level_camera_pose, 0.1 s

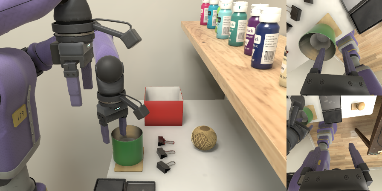R -115 170 424, 0 100 0, -4 0 -100, 68. L -83 350 559, 0 100 0, -74 0 -68, 43. Camera 445, -1 40 92, 100 2 0
R471543356500600500496500400068 L479588390500600500426500432043

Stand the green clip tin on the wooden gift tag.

L477578391500600500426500432043
